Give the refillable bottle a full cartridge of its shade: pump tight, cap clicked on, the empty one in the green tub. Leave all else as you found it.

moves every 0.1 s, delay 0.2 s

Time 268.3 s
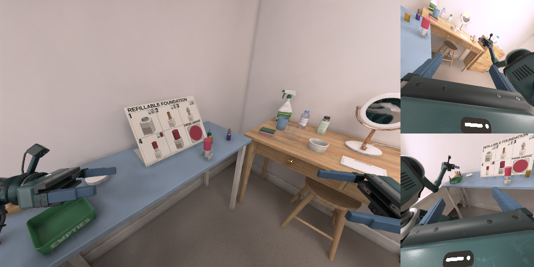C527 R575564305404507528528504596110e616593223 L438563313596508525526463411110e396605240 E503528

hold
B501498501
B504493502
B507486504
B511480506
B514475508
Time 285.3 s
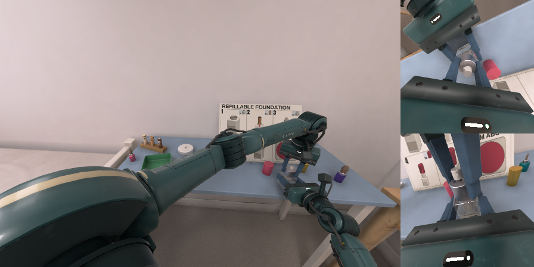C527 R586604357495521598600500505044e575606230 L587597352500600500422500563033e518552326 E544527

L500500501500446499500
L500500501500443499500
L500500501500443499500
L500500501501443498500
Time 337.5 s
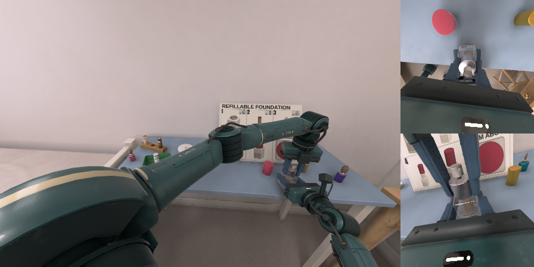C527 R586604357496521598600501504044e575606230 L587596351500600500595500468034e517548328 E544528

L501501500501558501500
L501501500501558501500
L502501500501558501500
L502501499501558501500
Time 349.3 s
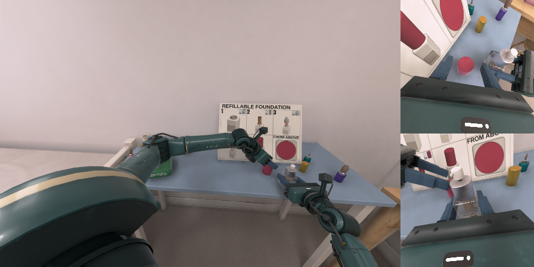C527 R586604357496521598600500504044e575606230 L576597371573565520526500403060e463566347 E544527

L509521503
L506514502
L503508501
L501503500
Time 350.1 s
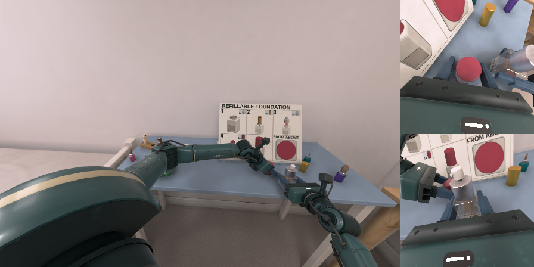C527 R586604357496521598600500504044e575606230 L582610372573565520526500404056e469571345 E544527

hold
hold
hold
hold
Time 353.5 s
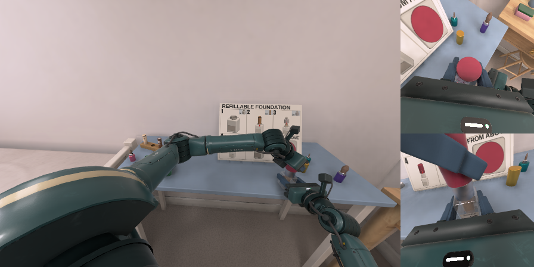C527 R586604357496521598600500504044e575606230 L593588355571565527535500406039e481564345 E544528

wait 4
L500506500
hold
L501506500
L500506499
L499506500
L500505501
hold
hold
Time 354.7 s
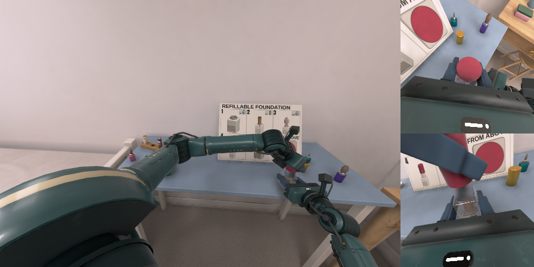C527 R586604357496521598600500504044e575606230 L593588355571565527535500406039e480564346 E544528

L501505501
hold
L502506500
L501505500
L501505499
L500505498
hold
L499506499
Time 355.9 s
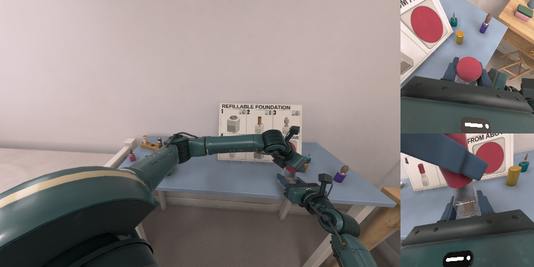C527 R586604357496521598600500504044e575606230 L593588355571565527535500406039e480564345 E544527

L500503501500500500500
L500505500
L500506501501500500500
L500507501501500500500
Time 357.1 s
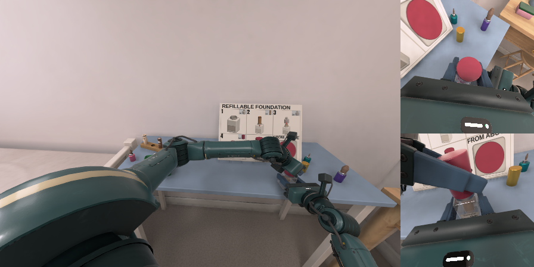C527 R586604357496521598600500505044e575606230 L593593355573563528535501406039e479567345 E544528

L500507501501500499500
L500508501
L500509501
L500511501
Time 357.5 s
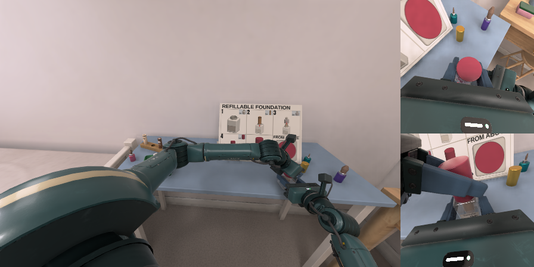C527 R586604357496521598600500505044e575606230 L593594355574561529535502406039e479568345 E544527

hold
L500512501500499502500
L500513501
L499513501499500503500
hold
L501501501500500500500
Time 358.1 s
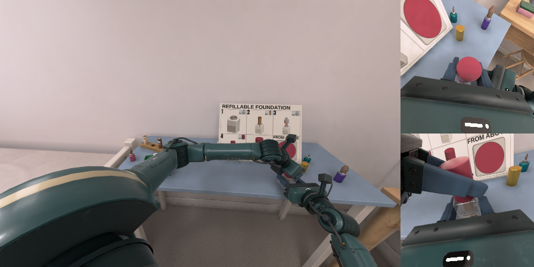C527 R586604357496521598600500505044e575606230 L593595355573562528535501406039e479568345 E544528

hold
hold
hold
hold
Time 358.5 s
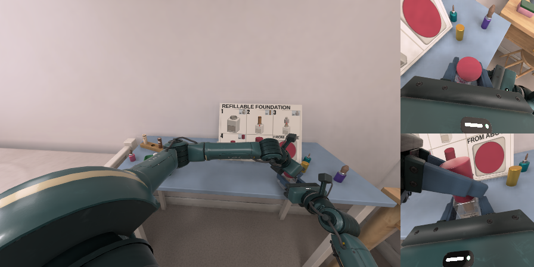C527 R586604357496521598600500505044e575606230 L593595355572563527535500406039e479568345 E544528

L500502500501500499527
L500503500
hold
R500501501500500500532 L500498500
L497495499500500500500
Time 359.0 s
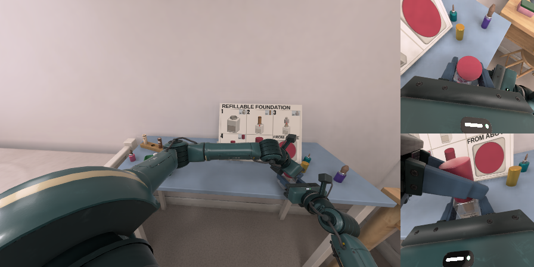C527 R586604357496521598600500504044e575606230 L593595355572563527535501406048e479568345 E544527

L494493498
L488489496
R500500499 L483484494
R500499496 L477479492
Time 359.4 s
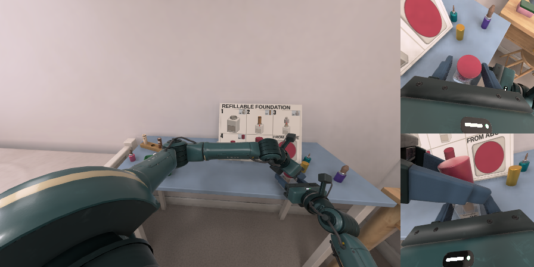C527 R586604357496521598600500504064e575606230 L592594354573563528535501406066e478568345 E544528

R500499492 L474474490
R500497485 L473469490
R501495479 L473467490
R501492472 L476469491
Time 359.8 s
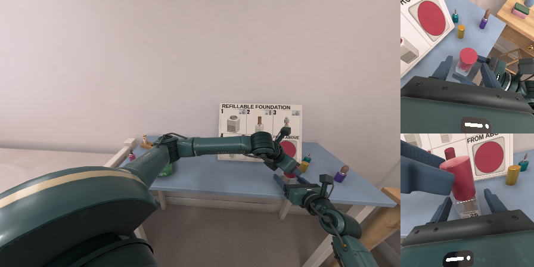C527 R586604355496521598600500504076e575607229 L582585351573563528535501406066e470565347 E544528

R501489468 L480473492
R501485467 L486481494
R500482468 L491488497
R500481472 L496494499
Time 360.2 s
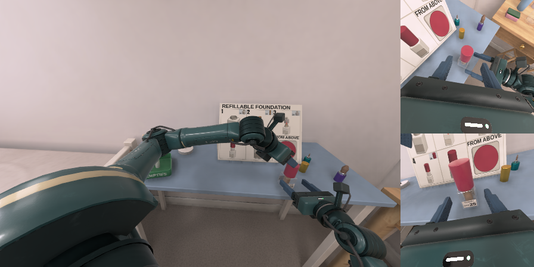C527 R587601344496521598600500504076e575612219 L572572347573563528535501406066e463559349 E544527

R501483477
R500487484500499500500 L500500500
R500492491
R500496496
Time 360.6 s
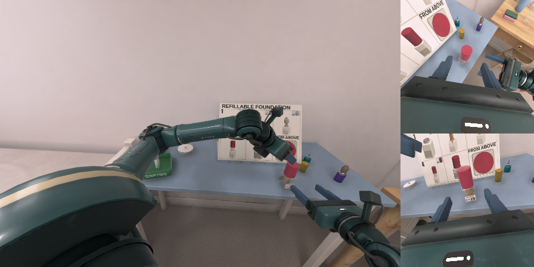C527 R587593331496521598600500504076e576614211 L569568346573563528535501406066e461557349 E544527

hold
hold
hold
hold
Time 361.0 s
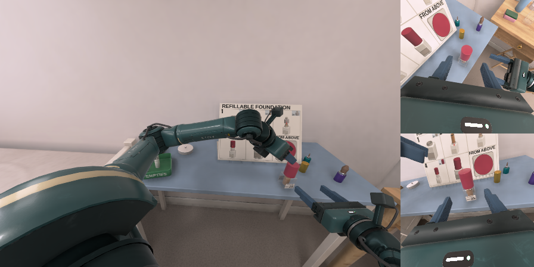C527 R587591329495521598600500505076e577614209 L569568346573563528535501406066e461557349 E544528

hold
hold
hold
hold
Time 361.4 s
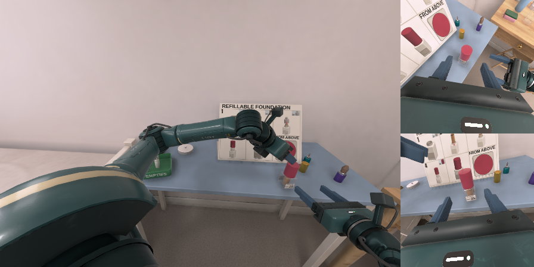C527 R587591329495521598600500505076e577614209 L570568346573563528535501406066e461558349 E544527

hold
hold
hold
hold
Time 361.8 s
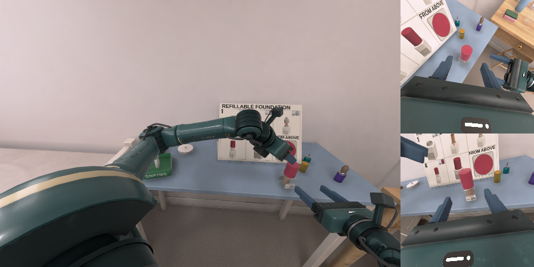C527 R587591329495521598600500505076e577614209 L570568346573563528535501406066e461558349 E544527

done
